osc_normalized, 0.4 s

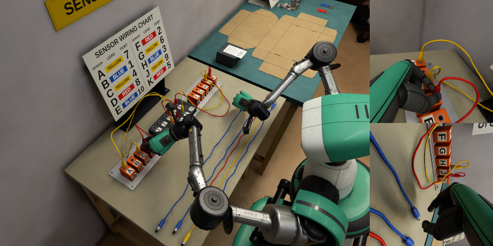R 481 -253 895, 0 -73 -68, 100 -1 1, 10, tips 15 29 124, 15 64 126, 7 44 74, -10 40 66, -21 39 59. L 709 202 937, 72 -3 -70, -5 -100 -1, 0, tips 21 -37 123, 16 -58 125, 7 -45 63, -10 -43 55, -22 -42 50. Base. Camera 262 622 1805, 33 -53 -78, -84 -55 2

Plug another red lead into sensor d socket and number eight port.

[0.000, 0.000, 0.000, 0.000, 0.000, 0.000, 0.80, 0.000, 0.000, 0.000, 0.000, 0.000, 0.000, 0.000, 0.000, 0.000, 0.000, 0.000, 0.000, 0.000, 0.000, 0.000, 0.002, -0.001, -0.042, 0.000, 0.000, 0.000, 1.00, 0.000, 0.000, 0.000, 0.000, 0.000, 0.000, 0.000, 0.000, 0.000, 0.000, 0.000, 0.000, 0.000, 0.000, 0.000, 0.000, 0.000, 0.000]
